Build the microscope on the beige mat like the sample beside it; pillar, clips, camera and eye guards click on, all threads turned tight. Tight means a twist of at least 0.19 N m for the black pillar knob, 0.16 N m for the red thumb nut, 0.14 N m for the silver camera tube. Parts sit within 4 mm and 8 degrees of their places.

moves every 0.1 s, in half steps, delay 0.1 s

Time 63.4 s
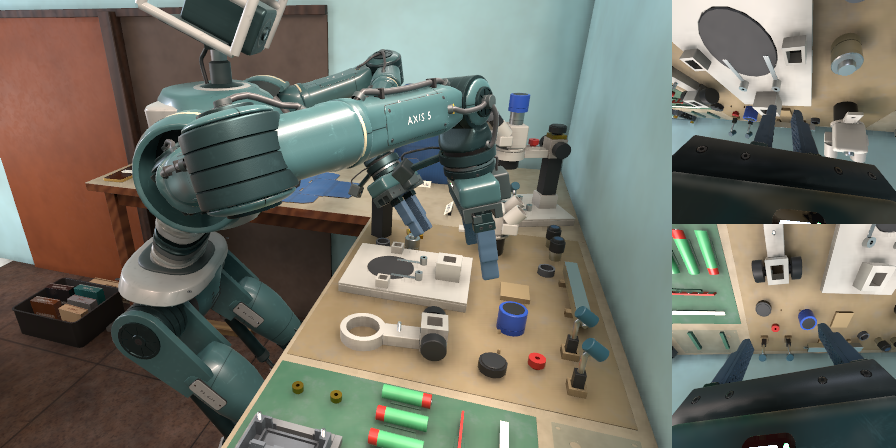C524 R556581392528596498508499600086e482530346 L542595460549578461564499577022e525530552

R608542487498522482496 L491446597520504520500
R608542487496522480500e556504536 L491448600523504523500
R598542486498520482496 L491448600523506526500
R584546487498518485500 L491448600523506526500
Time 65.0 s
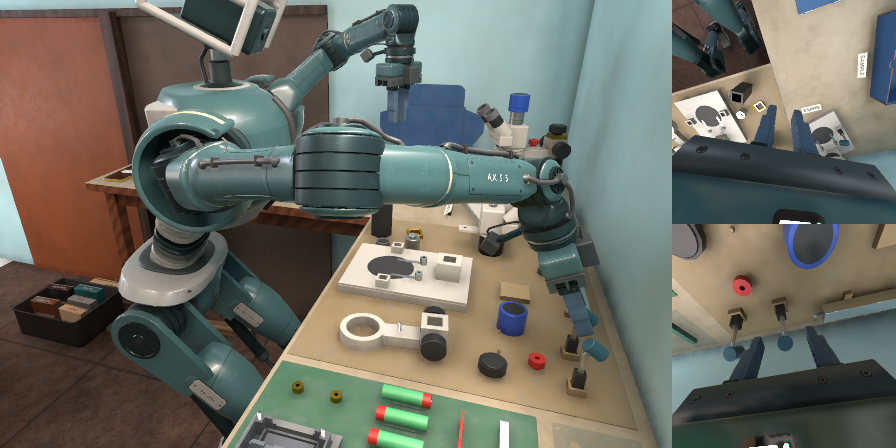C524 R587601388543589488530498595055e500536357 L534559525501600499572500570022e494525585

R500500500500500500496
hold
R500500500500500500496
hold
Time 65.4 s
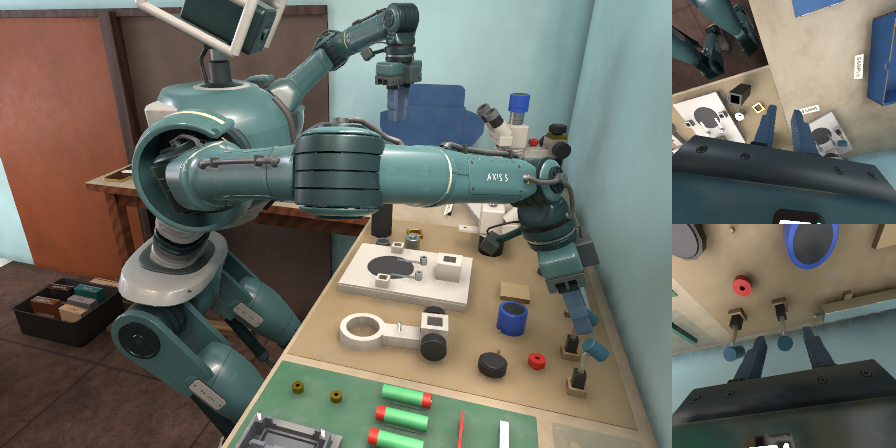C524 R587601388543589488530498595046e500536357 L534558526500600500572500570022e494525585

R500500500500500500496
hold
R500500500500500500496
hold
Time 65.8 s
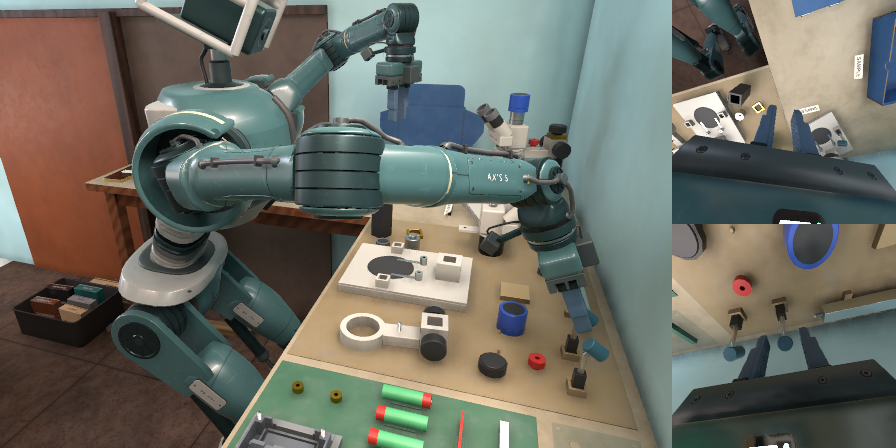C524 R587601388543589488530498595038e500536357 L534558526500600500572500570022e494525585

R500510500
R500528500499502499500
R499540501
R499538501
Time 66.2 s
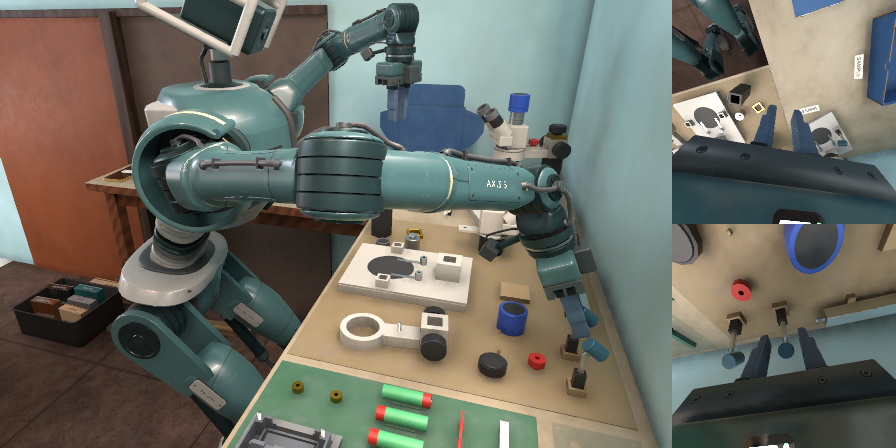C524 R587605389543589487531499595038e501538358 L534558526500600500572500570022e494525585

R500532500500500500497
R500528500e504504504
R500522500
hold
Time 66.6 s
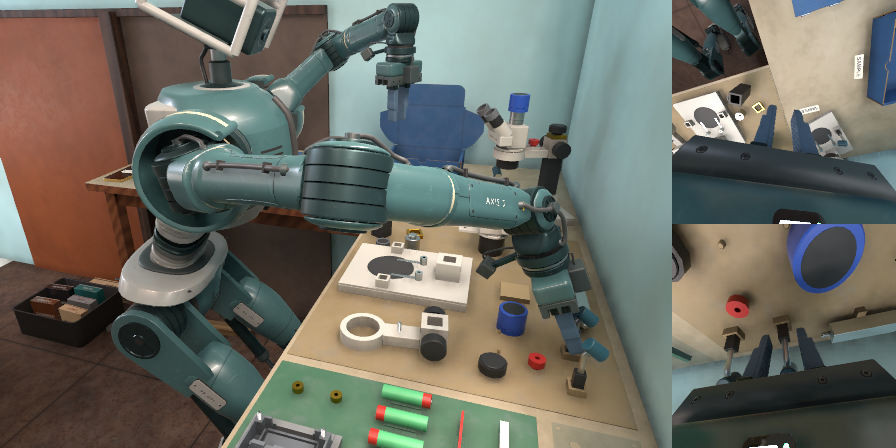C524 R588612389543589487531499595035e502540358 L534559526500600500572500570022e494525585

hold
R500500500500500500465
hold
hold
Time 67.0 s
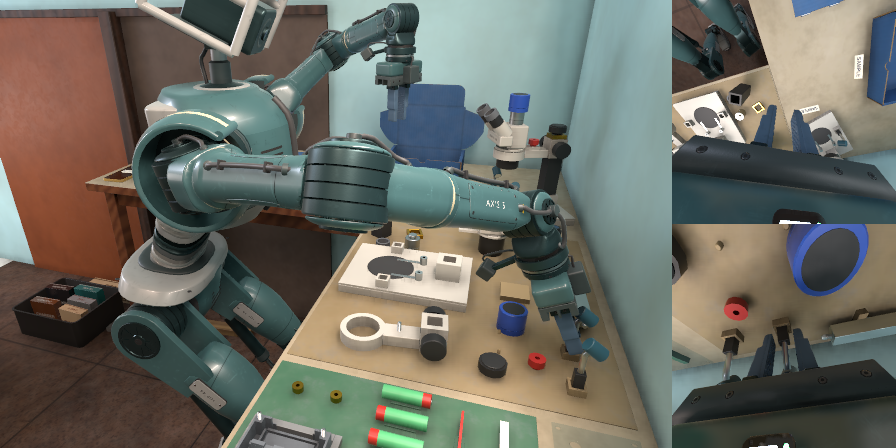C524 R588612389543589487531499595018e502540358 L534558526500600500572500570022e494525585

hold
hold
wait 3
R500478500
R496456504500504500500
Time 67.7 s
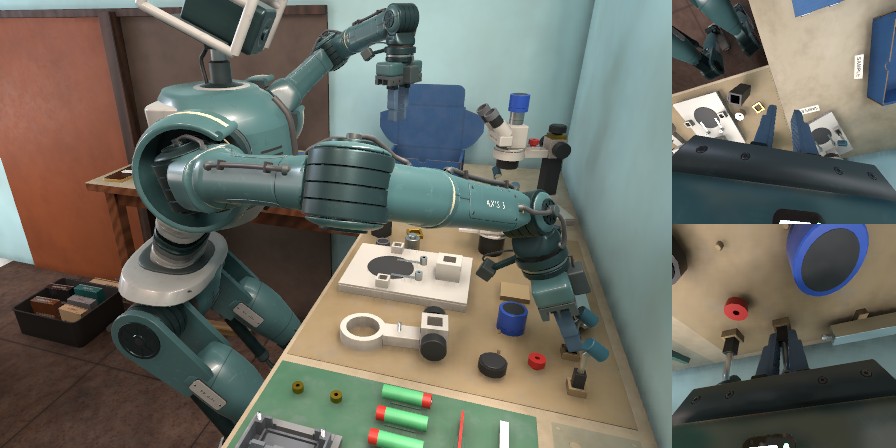C524 R588612389543589487531499595013e502540358 L534558526500600500572500570022e494525585

R483448522500512500500
R467452543500522500500
R455454562500534500500
R447454571500542500500e516456539
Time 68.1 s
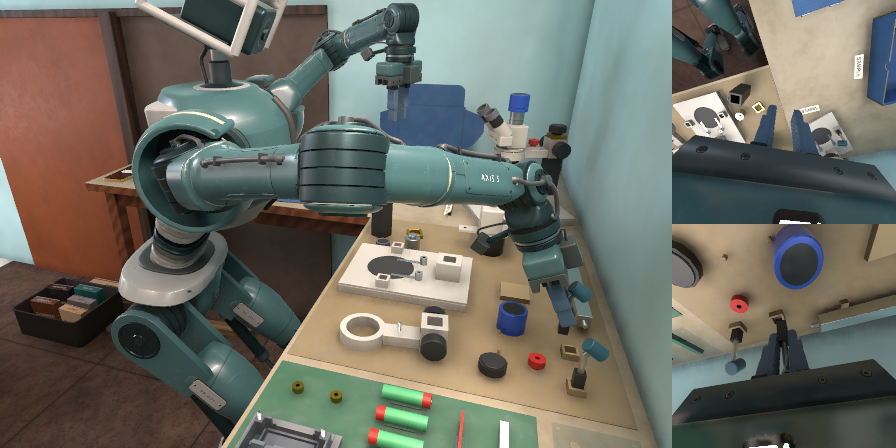C524 R582601395542589482542498591013e502534361 L534558526500600500572500570022e494525585

R445458574500546500500e523456550
R443464575501550501500e526462555
R441476578501554501500
R437488583500556500500
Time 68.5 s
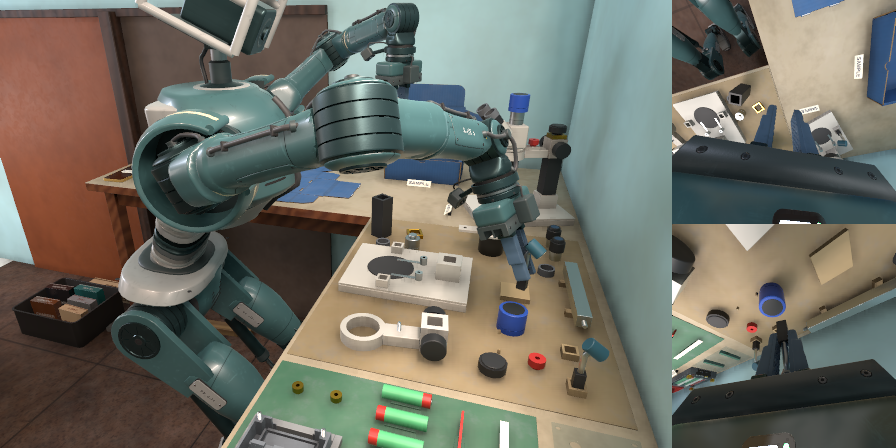C524 R572594409534589471568498574013e506527369 L534558526500600501572500570022e494525585

R435496582500558500500
R435500584501558501500e530488578
R435500584501558501500
R434500586500556500500
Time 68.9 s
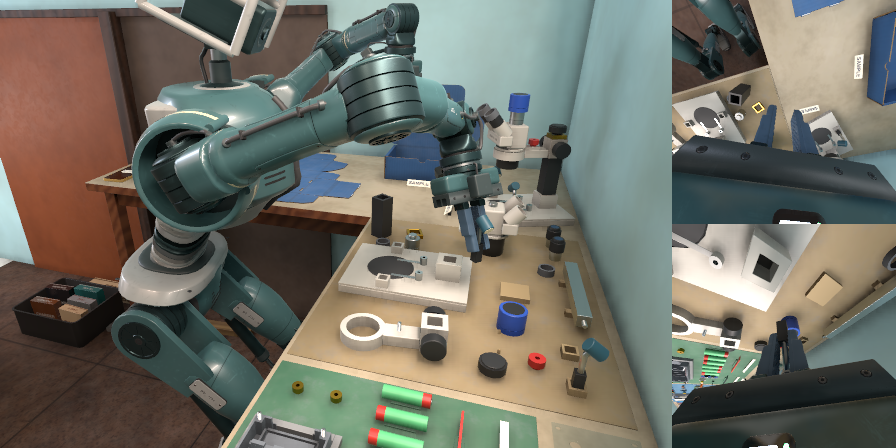C524 R555592429516590460594498534013e514523389 L534559526500600501572500570022e494525585

R434506586500554500500
R437512586500552500500e514502574
R437516586500548500500e499478588
R438516581500542500500e464426621
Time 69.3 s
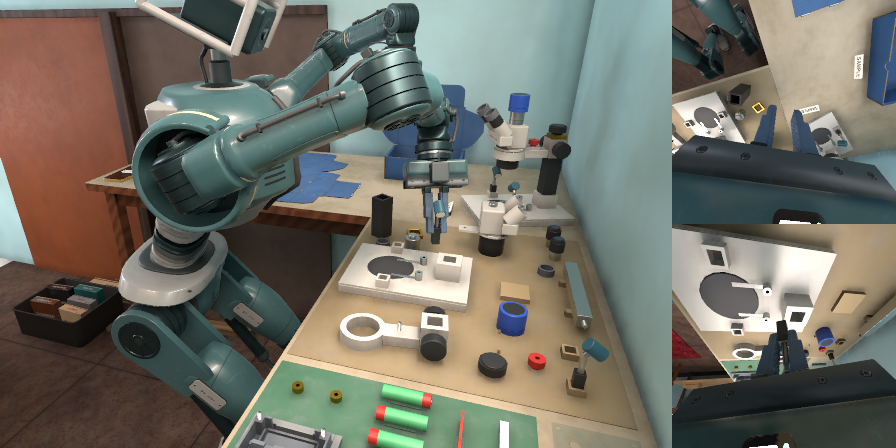C524 R543594445501590456600499500013e517523401 L534559526500600501572500570022e494525585

R447514571500536500500e441412629
R459512558501528499500e442440610
R475518537503516500500e466476569
R490522518503508500500e485494538
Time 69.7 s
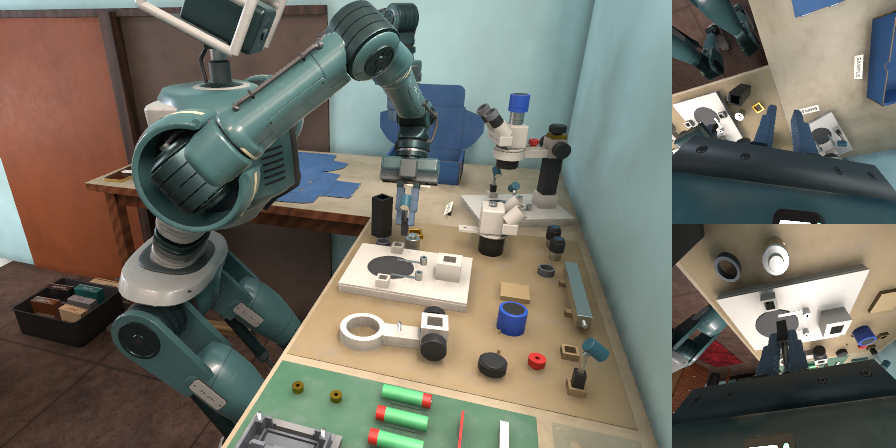C524 R530598462489590457596499472013e506509430 L534559526500600500572500570022e494525585

R496518504e497502516
R499514501e500504506
R500510500
R500506500
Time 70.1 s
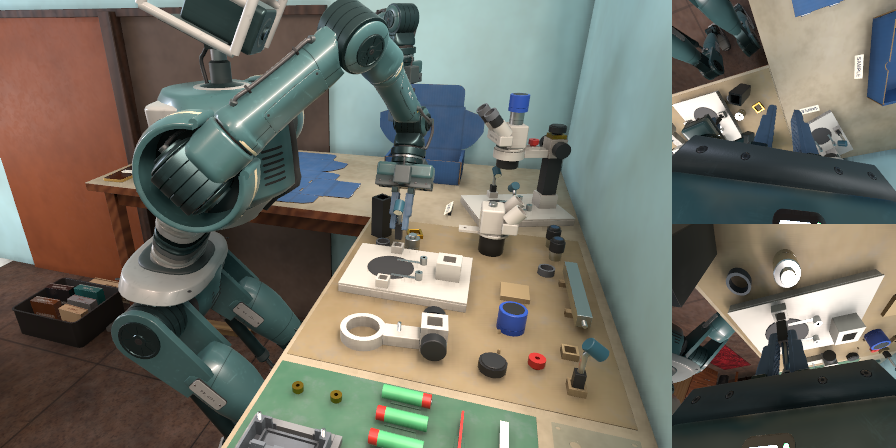C524 R529602463488590459595499470013e505509432 L534559526500600500572500570022e494525585

hold
hold
hold
R500506500
R499510501499502501500
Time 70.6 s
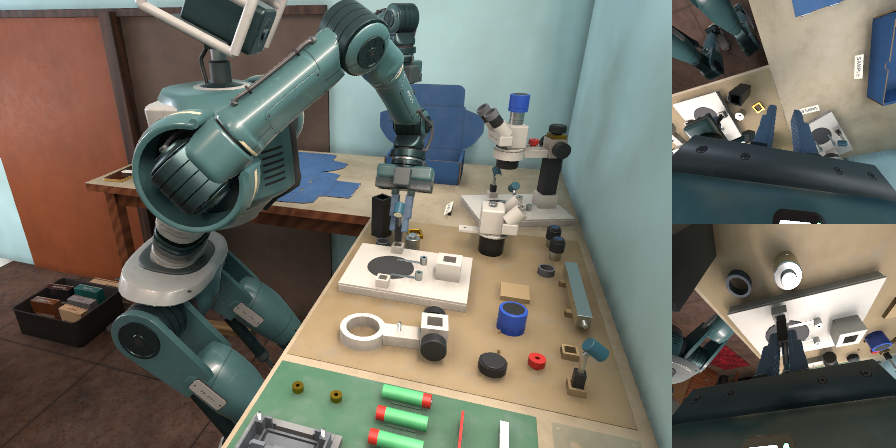C524 R529602463488590459595499470013e506510432 L534558526500600500572500570022e494525585

R499512501
R500510500500500500500
R500510500e497500506
R499508499
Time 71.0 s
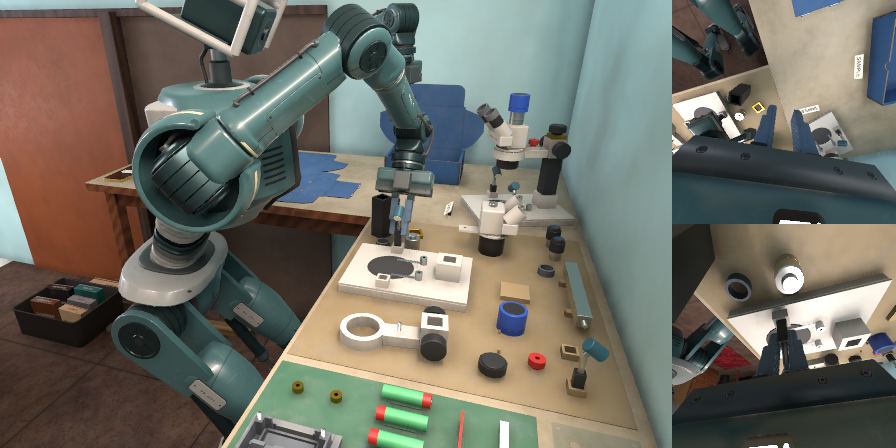C524 R529605463487590458595499469013e506511433 L534558526500600500572500570022e494525585

R500504500
R500502500
hold
hold
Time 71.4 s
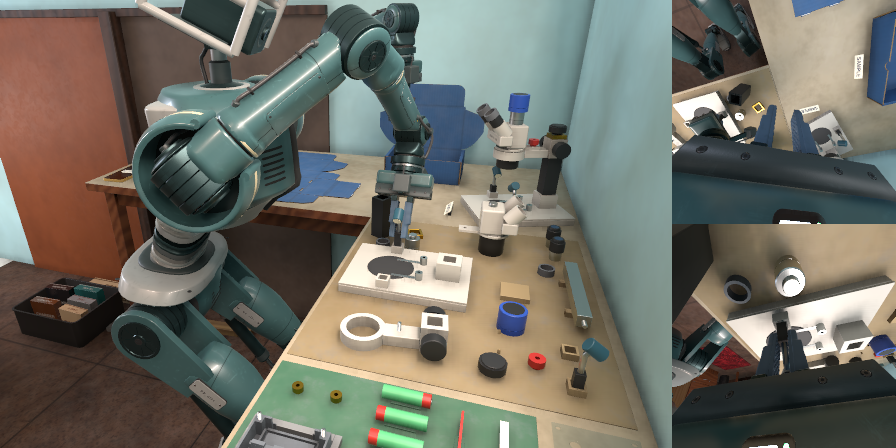C524 R529606463487590458595499469013e506511434 L534558526500600500572500570022e494525585

R500508500
R500514500
R500514500
R500508500
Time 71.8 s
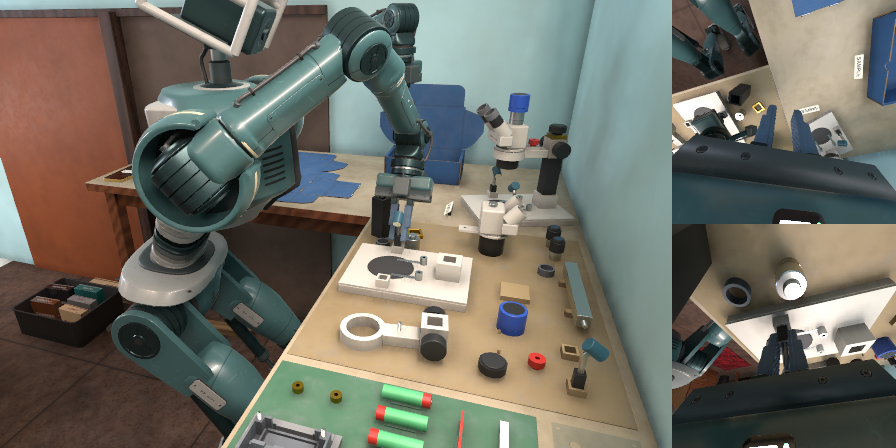C524 R529608463487590458595499469013e507512434 L534559526500600500572500570022e494525585

R500504500
hold
hold
R500500500500500500515
hold
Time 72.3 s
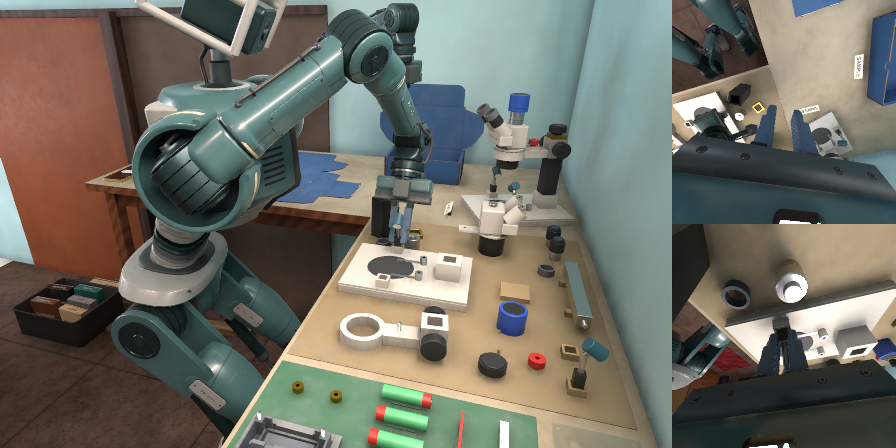C524 R529608463487590458595499469013e507513434 L534558526500600500572500570022e494525585

hold
hold
R500496500
R500474500
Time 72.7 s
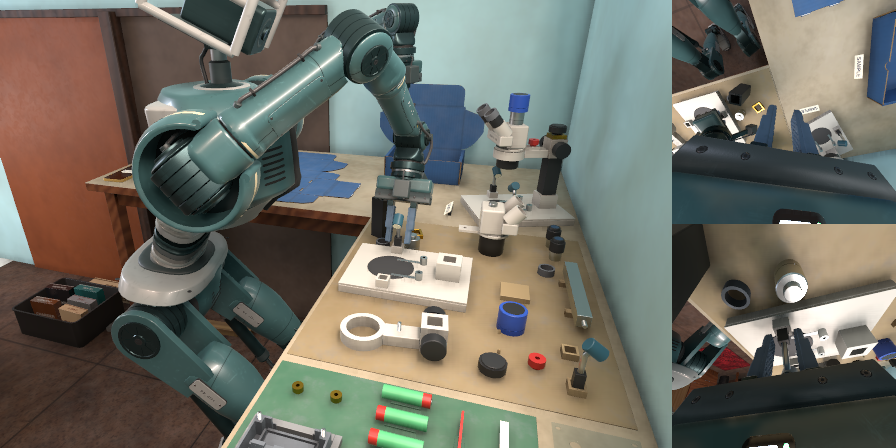C524 R529608463487590458595499469028e507513434 L534558526500600500572500570022e494525585

R500448500500500500508
R500432500500494500500e493476469
R501430499500488500500e499482459
R504436496500486500500e501486460
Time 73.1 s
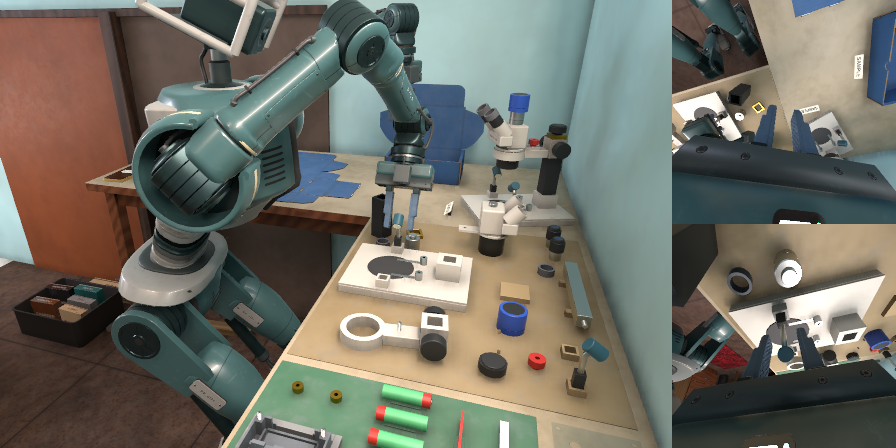C524 R529597463489590458596499472036e505508428 L534559526500600500572500570022e494525585

R506444490500484500500e495484469
R515462471499482501500
R526480450499478501500
R540494428500472500500
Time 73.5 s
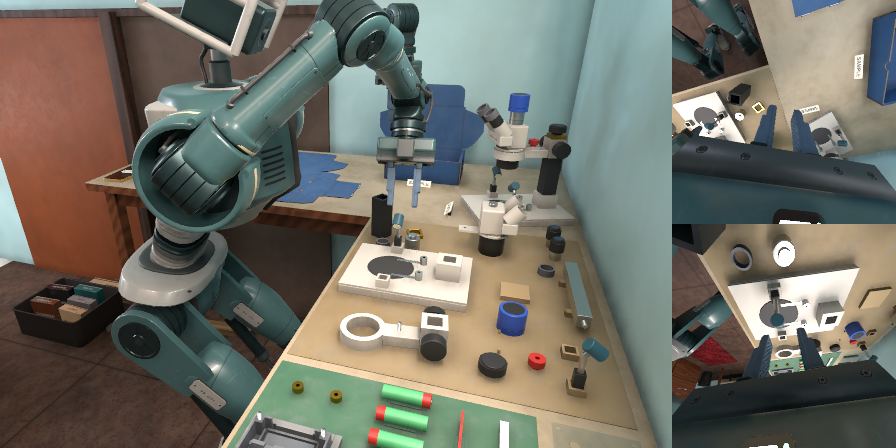C524 R532587459494590457599499485036e505504420 L534558526500600500572500570022e494525585

R548500414500464500500
R551500406500460500500
R551500406500458500500e489494423
R551500406500456500500e487498419
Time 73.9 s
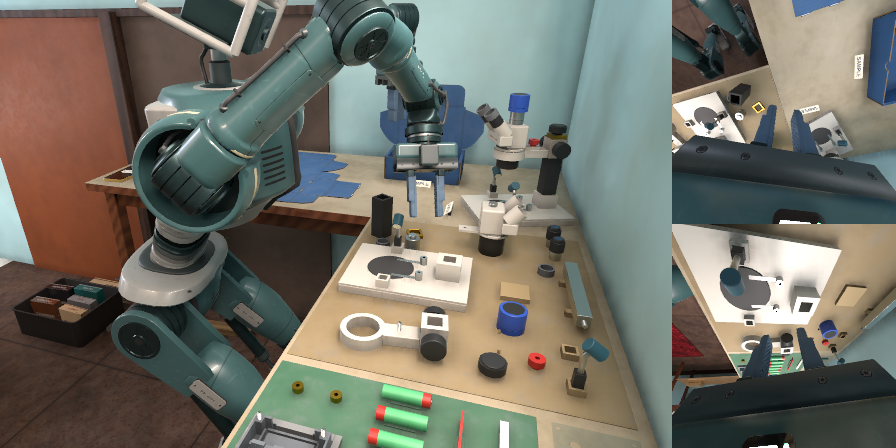C524 R541586443505590457600499508036e505504408 L534559526500600500572500570022e494525585

R551500406500454500500e493516403
R553500405500452500500e495534388
R551502406500454500500e487542392
R551500406499454499500e480546396
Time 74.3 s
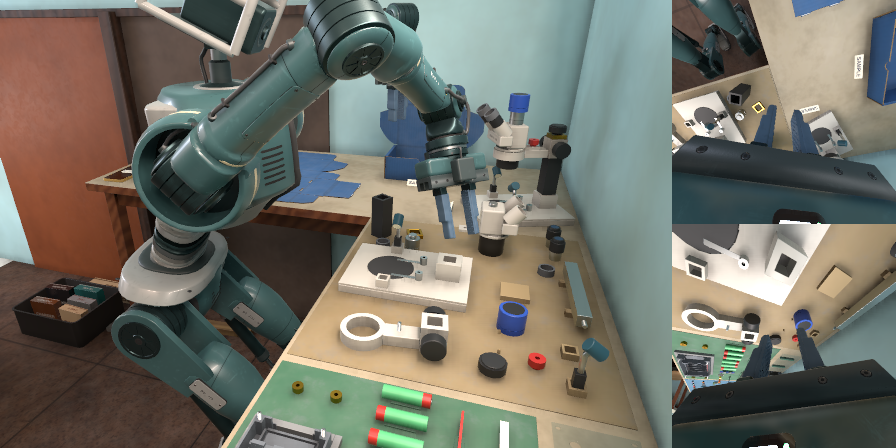C524 R554586420521590462589499545036e502509381 L534558526500600500572500570022e494525585

R552502409499452499500e472548402
R552506409500454500500e468546415
R550508408500456500500e467556420
R549512409500458500500e469556430
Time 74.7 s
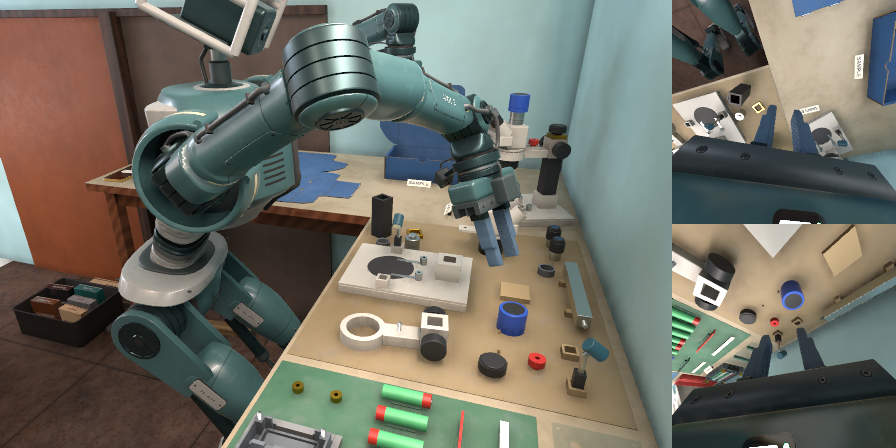C524 R564586402532590470571498570036e497517366 L534559526500600500572500570022e494525585

R547518411499460499500e470544446
R549520412499462499500e474534460
R546524415500466500500
R536532430500472500500
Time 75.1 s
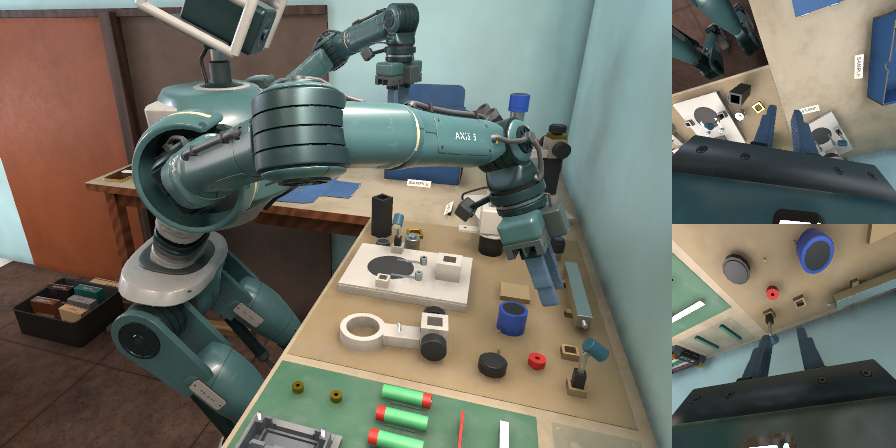C524 R575589383540589480547499588036e491527353 L534558526500600500572500570022e494525585

R526536450499478499500
R517534472499486499500
R508530488500494500500
R503522497e504522496
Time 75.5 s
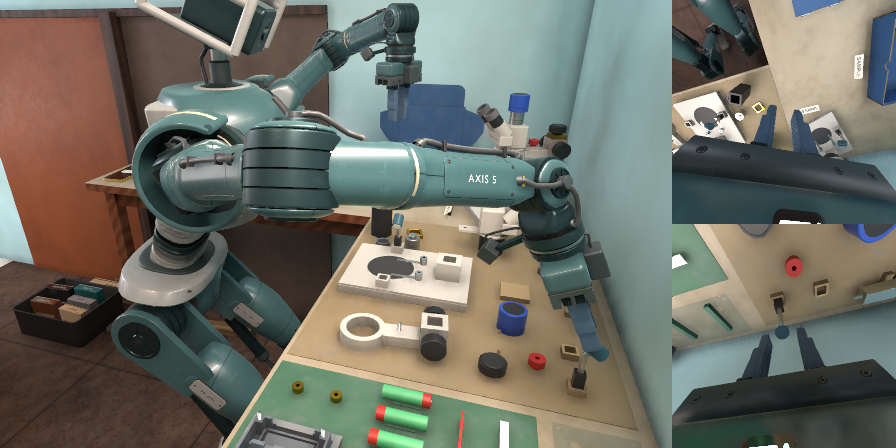C524 R582597371543589486532499595036e490534349 L534558526500600500572500570022e494525585

R500514500
R500508500
R500506500
hold
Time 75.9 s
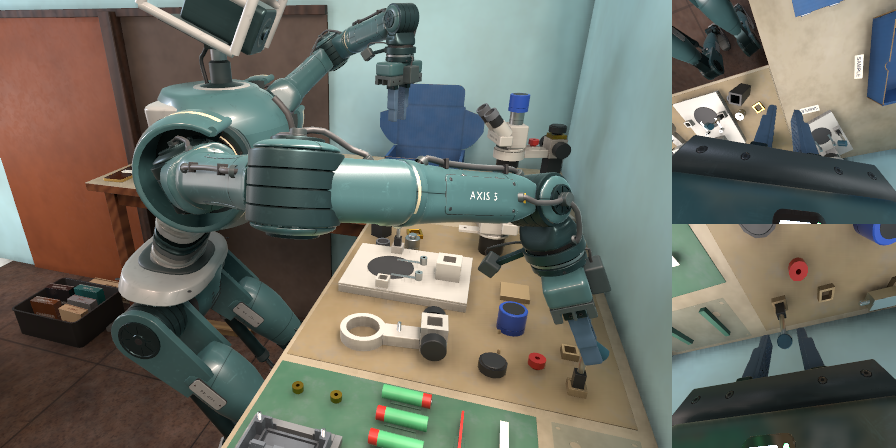C524 R582600370543589487532499595036e490537349 L534558526500600500572500570022e494525585

hold
hold
R499518501
R499536501
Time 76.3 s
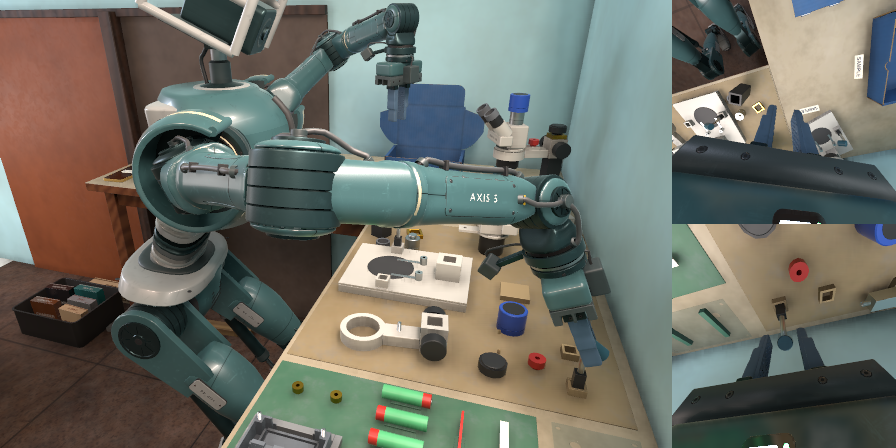C524 R582601370543589487532499595036e490538349 L534558526500600500572500570022e494525585

R499542501
R499536501
R499530501
R500526500
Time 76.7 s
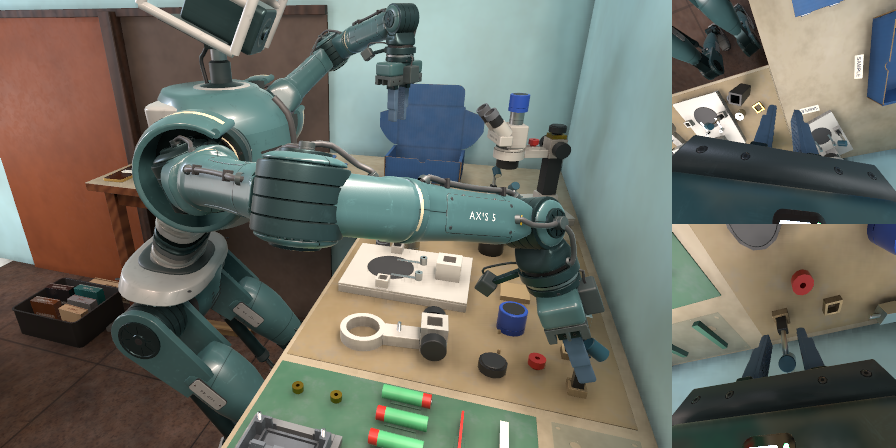C524 R582609371543589487532499595036e491541349 L534558526500600500572500570022e494525585

R501516501
hold
R500498500
R499498499500498500464
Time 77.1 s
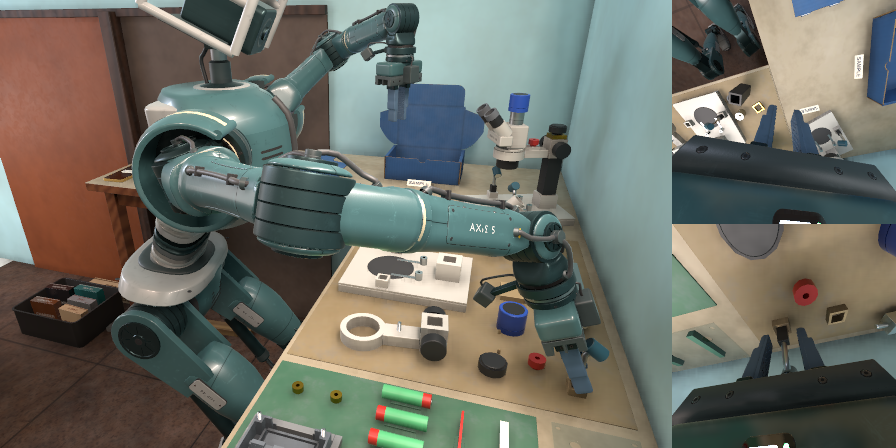C524 R582612371543589487532499595036e492542349 L534558526500600500572500570022e494525585

hold
R500500500
hold
hold
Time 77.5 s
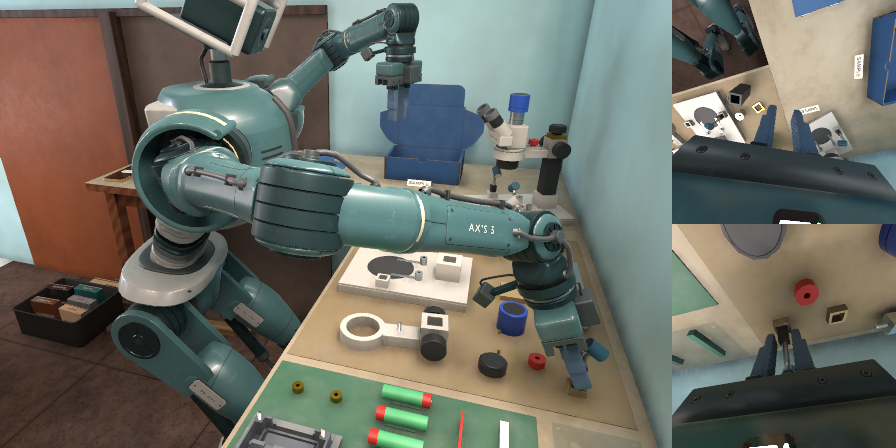C524 R582612371543589487531499595017e492542349 L534558526500600500572500570022e494525585

hold
hold
hold
R500480500
R499462501
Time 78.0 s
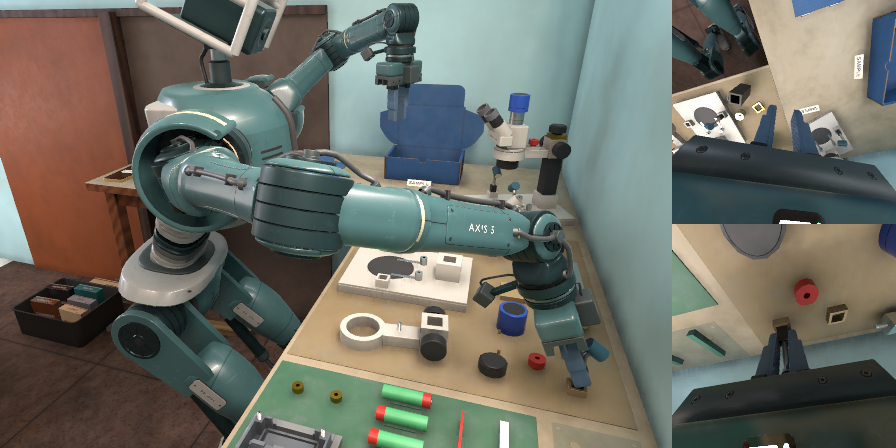C524 R582611371543589487531499595013e491541348 L534559526500600500572500570022e494525585

R489458512500494500500
R476466527500484500500
R457468548500470500500e465482482
R441472563500460500500
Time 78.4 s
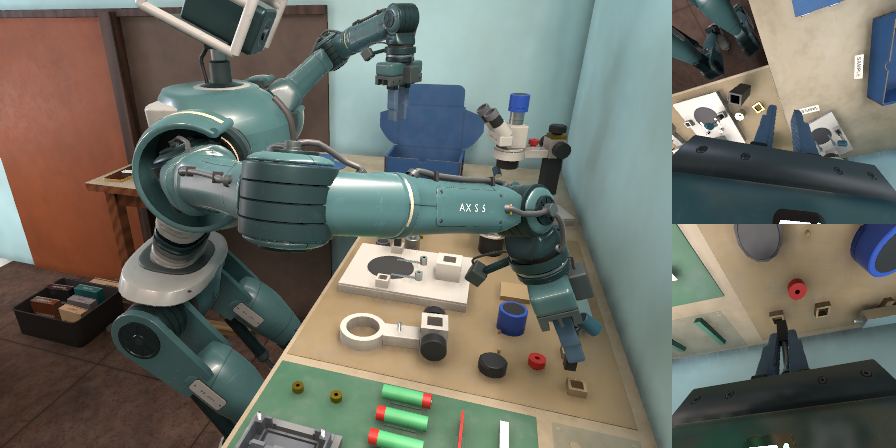C524 R576602377545589492519499598013e487538346 L534559526500600500572500570022e494525585

R431474575500450500500
R427476579500440500500
R424482579499436501500
R425490581501436501500
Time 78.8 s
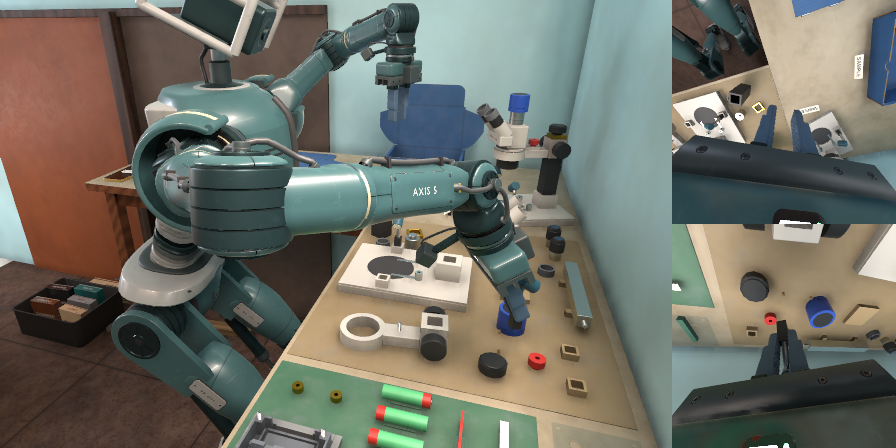C524 R560597393545589510477500597013e477538341 L534558526500600500572500570022e494525585

R425496581501436501500e477502490
R424498579501436501500
R422498578500436500500
R422498578500436500500
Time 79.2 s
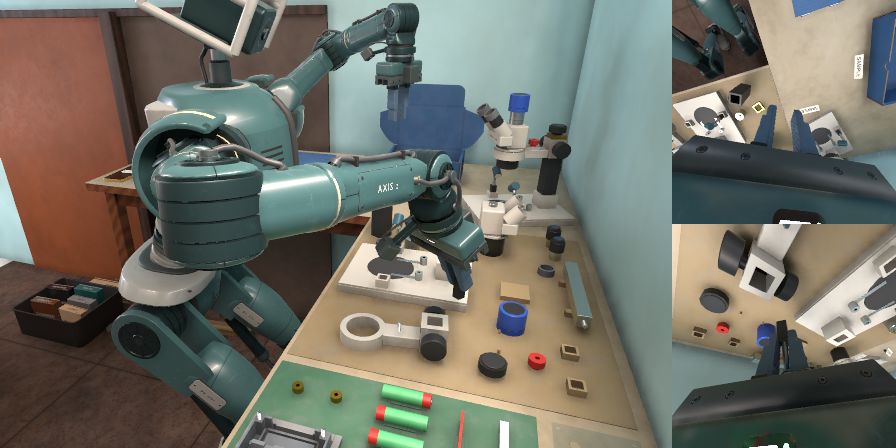C524 R544597410535589529435501576013e473539339 L534558526500600500572500570022e494525585

R419498578500438503500
R418496580500442503500e518488510
R423498574500452500500
R435500560500462500500
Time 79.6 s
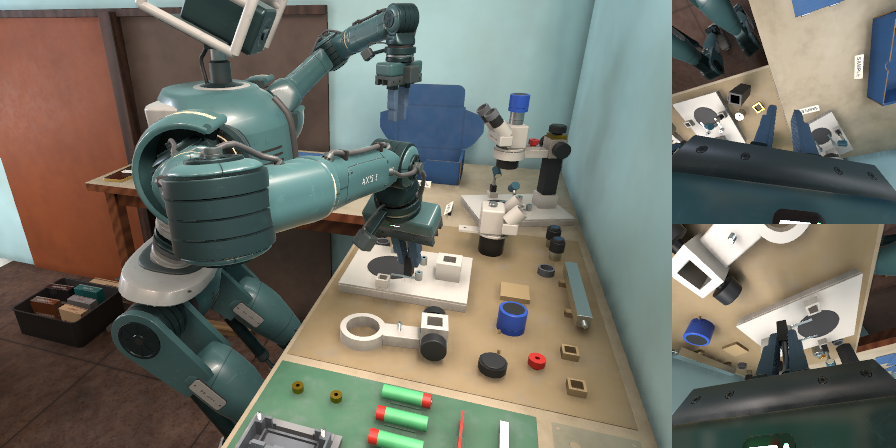C524 R528596424521590539411501546013e475539340 L534559526500600500572500570022e494525585

R458510541501476501500
R480518520501488501500
R493518507
R499514501
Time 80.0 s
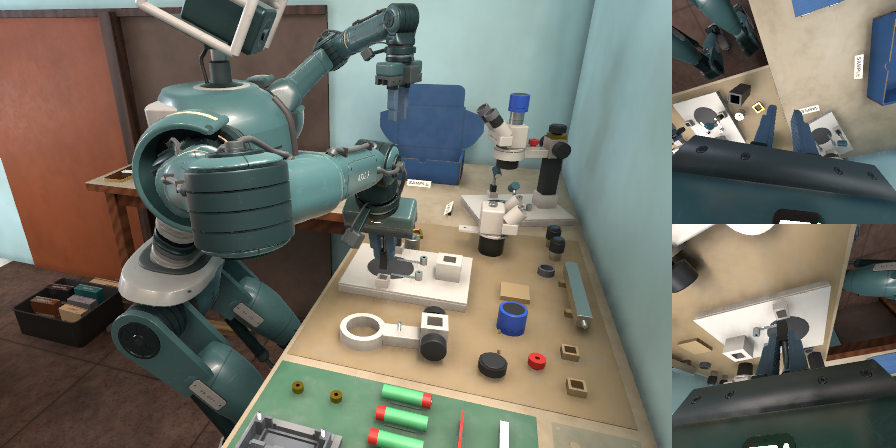C524 R520599432514590542405500531013e479538342 L534558526500600500572500570022e494525585

R500510500500500500500
R500506500
hold
hold
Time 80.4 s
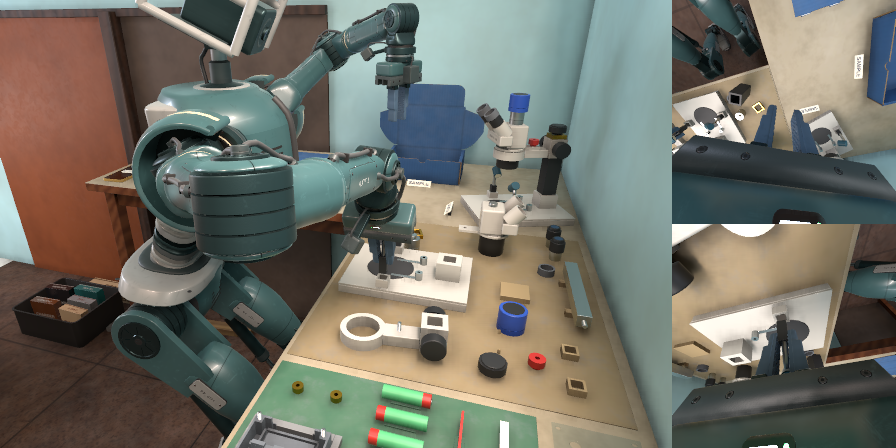C524 R520601432514590542405500531013e480539342 L534558526500600500572500570022e494525585

hold
R501506499
R501512499
R500514500
R500512500
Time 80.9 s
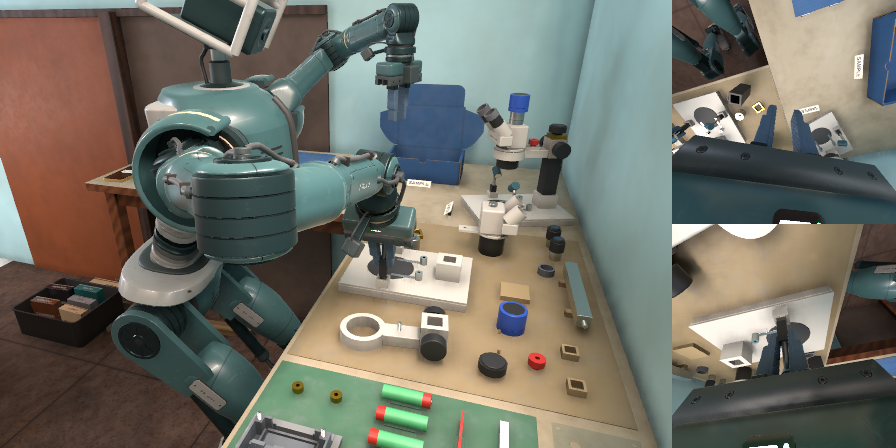C524 R520603432514590542405500531013e480540342 L534558526500600500572500570022e494525585

R500510500
R500508500
R500506500
hold
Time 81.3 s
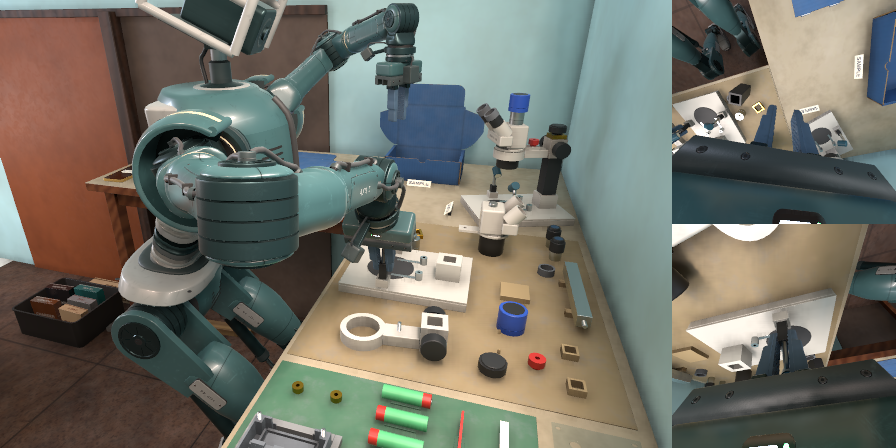C524 R520604432514589542405500531013e480540342 L534559526500600500572500570022e494525585

hold
R500508500
R500514500
R500514500
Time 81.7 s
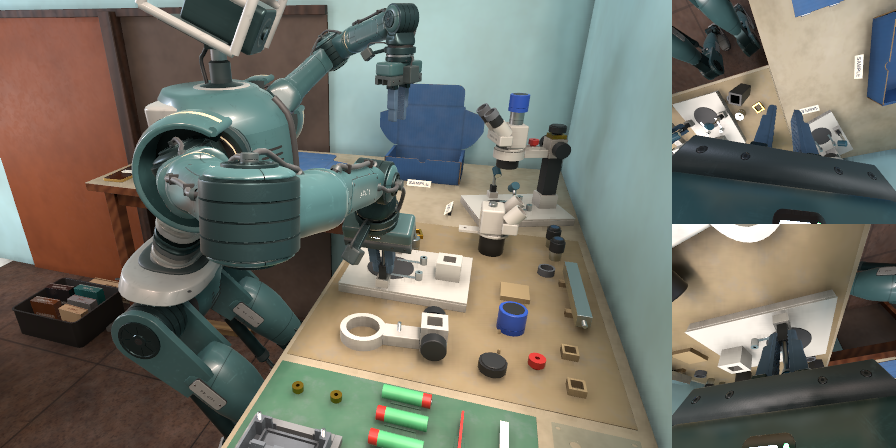C524 R520606432514590542405500531013e481541342 L534558526500600500572500570022e494525585

R500512500e501498499
Re501496501
hold
hold
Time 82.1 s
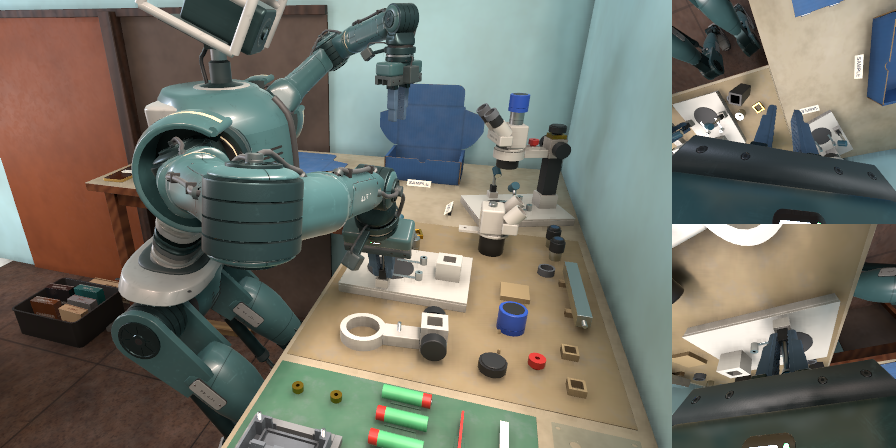C524 R520607432514589542405500531013e481541342 L534559526500600500572500570022e494525585

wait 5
R500502500500500500515
hold
hold
hold
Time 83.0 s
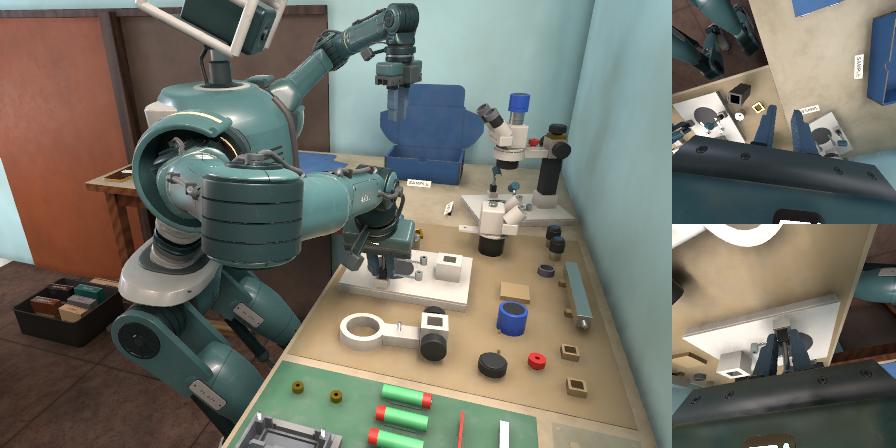C524 R520608432514589542405500531027e481541342 L534559526500600500572500570022e494525585

hold
hold
R500484500
R500460500
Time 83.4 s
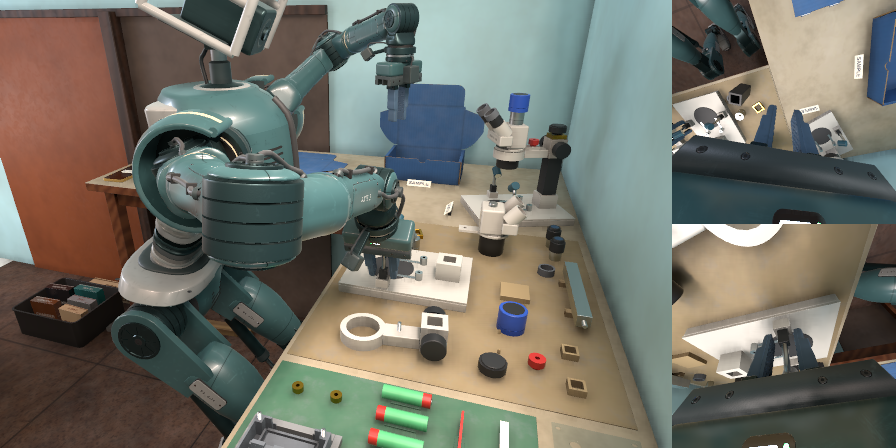C524 R520608432514589542405500531028e481541342 L534558526500600500572500570022e494525585

R498444496497506500510
R495442490496514502500
R488446484492524503500
R477450472489534506500e470470495
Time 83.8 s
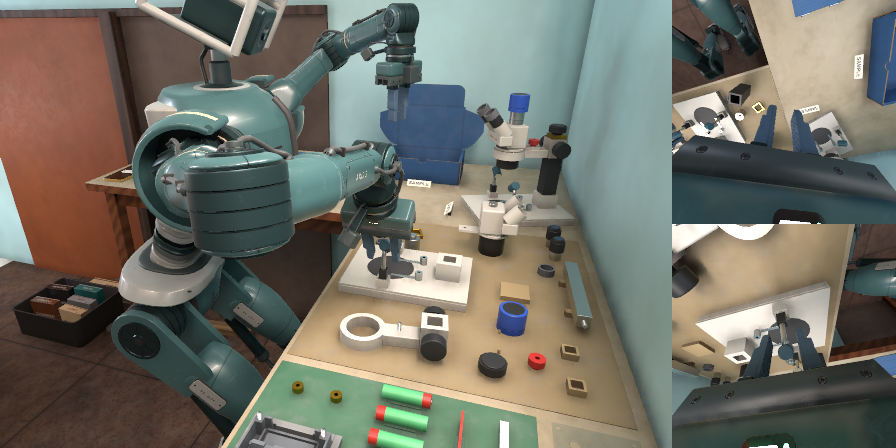C524 R520597431516590540407501536038e478537342 L534559526500600500572500570022e494525585

R488456462486546509500e476466500
R515468460485554514500e499466510
R544482469485556514500e528464525
R561492482485558516500e550460540
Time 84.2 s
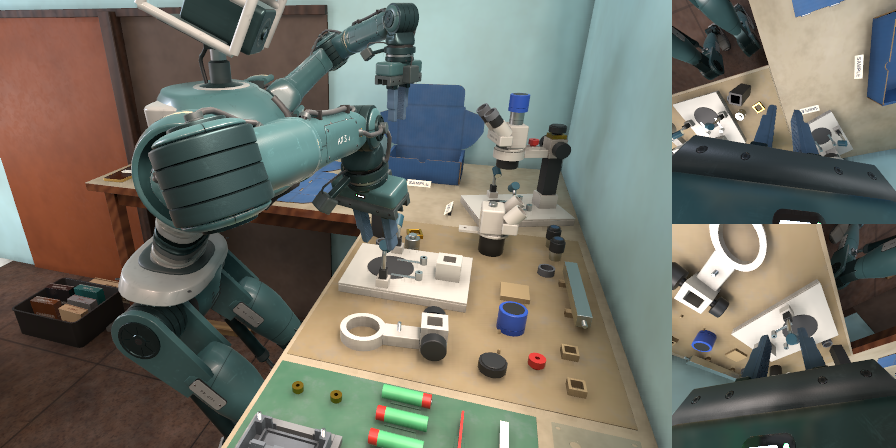C524 R518588424521595525423500564038e475531342 L534558526500600500572500570022e494525585

R569500489488562519500e561460552
R570502490490564520500
R566502492493562520500
R563502495494564522500
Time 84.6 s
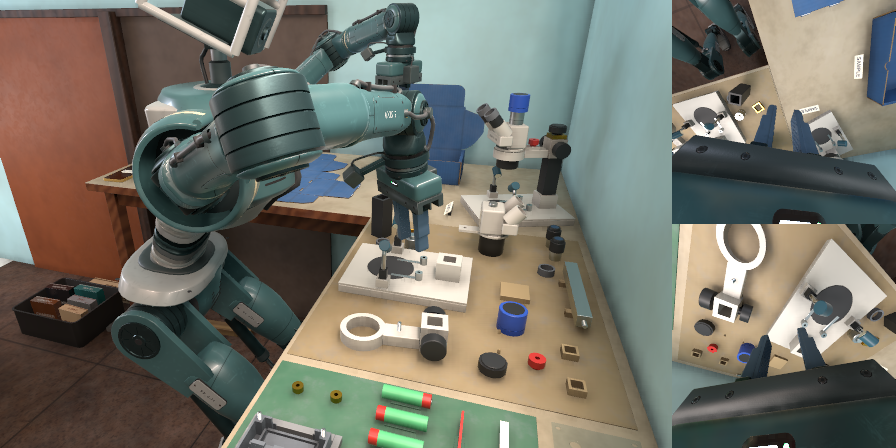C524 R534587421513599507465498594038e489522355 L534558526500600501572499570022e494525585

R562500496497564521500
R564500498501564523500e547496547
R564500498504564522500e542502543
R562500499505564521500e539508540
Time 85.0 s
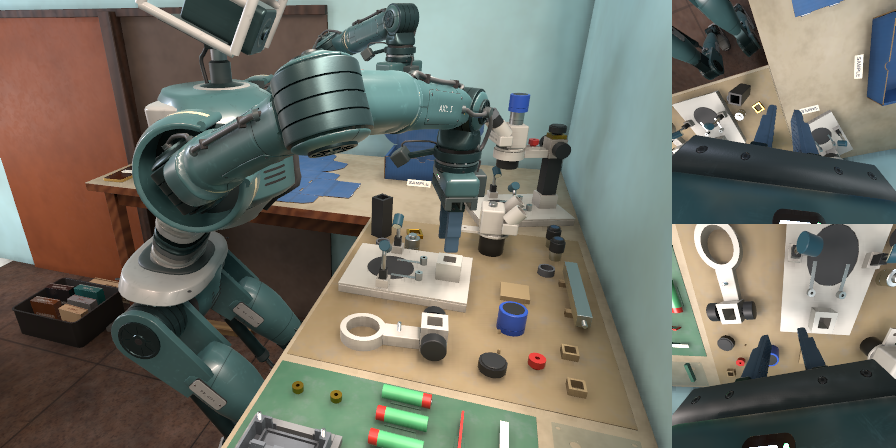C524 R546587420499600503508497600038e497521363 L534558526500600501572499570022e494525585

R561500501508564521500
R561498501511564518500
R562500502512562516500
R564500503514560515500
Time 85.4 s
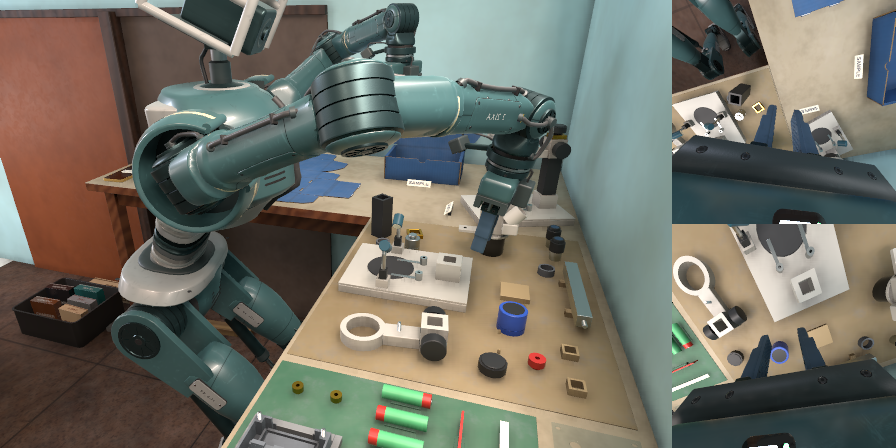C524 R560587420486598513554496584038e506524370 L534559526500600500572500570022e494525585

R563498505516558512500e526522525
R564498503518558510500e522532517
R565500502517558508500e523538513
R567504503517556508500
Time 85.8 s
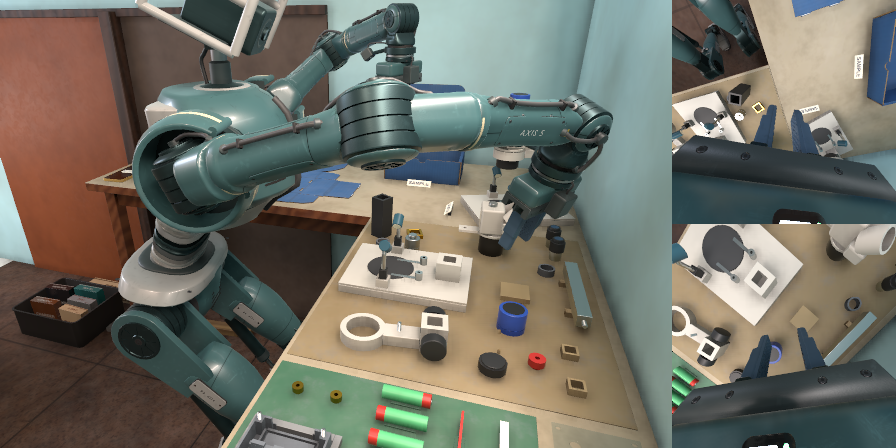C524 R573587421486594531586496552038e512531376 L534558526500600500572500570022e494525585

R567506506520554505500
R567514509517552502500e516540512
R567524509518552500500
R566532510517550499500
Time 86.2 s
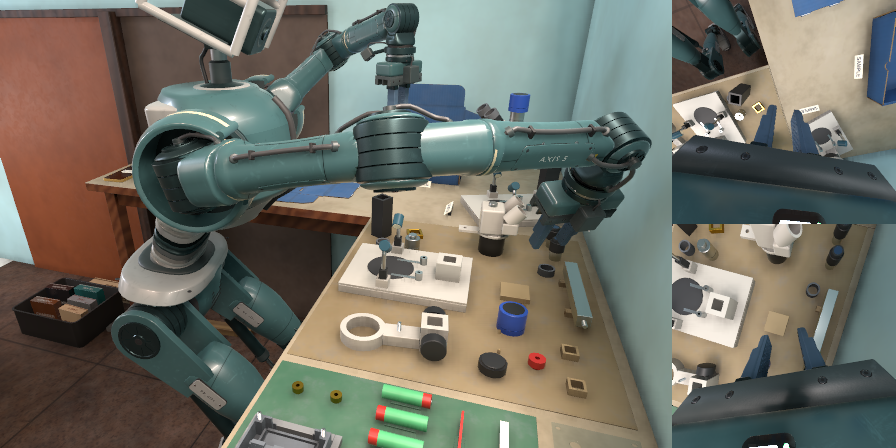C524 R590589423500587549600496507038e517541380 L534558526500600500572500570022e494525585

R560540511515548498500
R551548508515544495500
R537548504512534495500
R520538502508522497500
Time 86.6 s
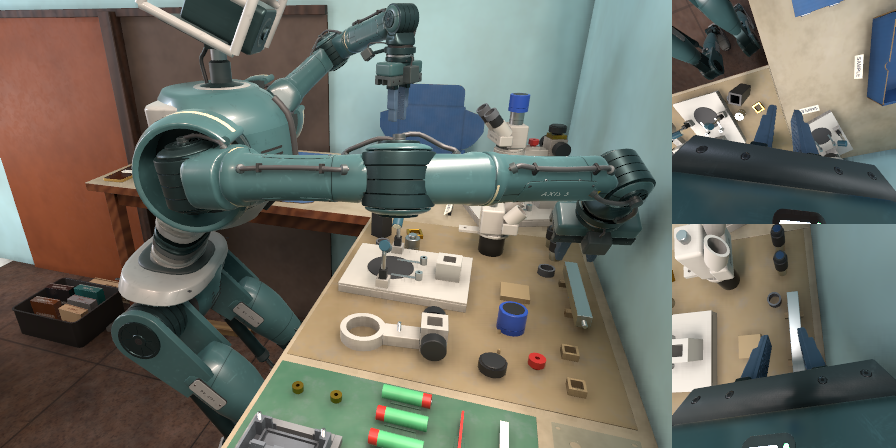C524 R602598425519580557596496473038e517549379 L534559526500600500572500570022e494525585

R509526502504512498500
R503518500
R501512499
R500508500
